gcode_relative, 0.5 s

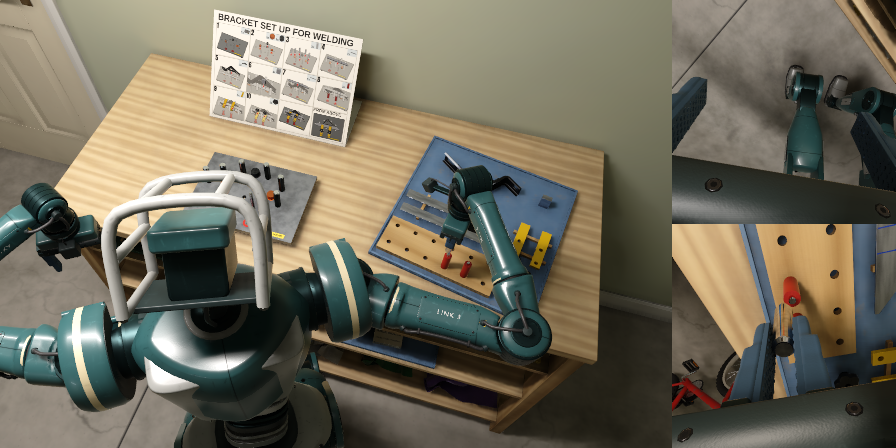R 163 -515 158, 0 -1 -100, 73 -69 0, 15. L 347 269 156, 0 0 -100, 0 -100 0, 110. Base. Camera -363 -70 1200, 52 -17 -84, -29 -96 1

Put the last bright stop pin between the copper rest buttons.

T1 G91 G1 X89.4 Y108.9 Z3.5 A0.1 B-0.1 C2.5 S0.0
